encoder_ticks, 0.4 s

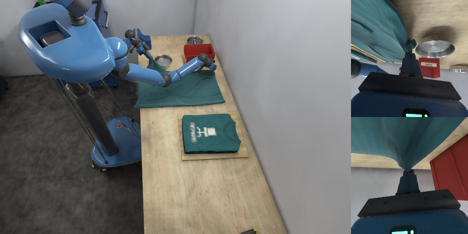R joints 11 44 62 4 -63 -6, 817 -345 939, 69 -7 -72, 10 100 0, 3. L joints -13 11 134 30 -111 -23, 466 23 1000, 34 -55 -76, 83 56 -4, 2. Torso joints 615. Base. Camera -282 -1025 1991, 41 41 -81, 73 -68 3
2174,2552,2757,2094,1330,1982,3,1904,2173,3574,2388,780,1791,2,615,0,0,2048

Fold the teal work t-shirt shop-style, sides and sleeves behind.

2160,2547,2722,2090,1384,1994,4,1926,2170,3509,2354,781,1699,0,615,0,0,2048
